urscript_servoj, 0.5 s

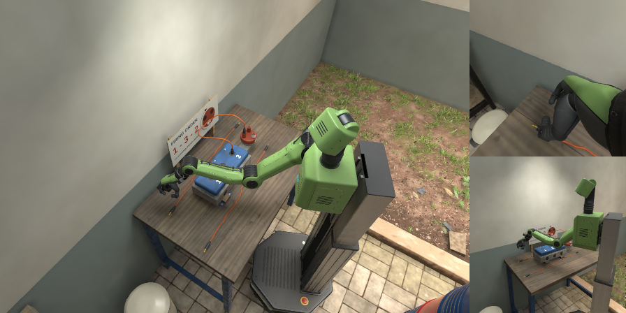R joints 42 -10 67 -72 26, 699 -21 142, 2 39 -92, 97 -23 -8, 17, tips 17 24 107, 17 69 108, 6 44 74, -10 40 66. Torso joints 744. Base. Camera 304 675 1389, 7 -62 -78, -99 -13 1
servoj([0.7288, -0.1758, 1.1765, -1.2525, 0.4558])
rq_move(209)
set_thumb([0.017, 0.024, 0.107])
set_index([0.017, 0.069, 0.108])
set_middle([0.006, 0.044, 0.074])
set_ring([-0.010, 0.040, 0.066])
set_torso([0.744])
set_base([0.000, 0.000, 0.0000])

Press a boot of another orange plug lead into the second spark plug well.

servoj([0.6866, -0.1578, 0.9277, -0.9597, 0.4653])
set_middle([0.007, 0.044, 0.074])
set_ring([-0.010, 0.040, 0.065])
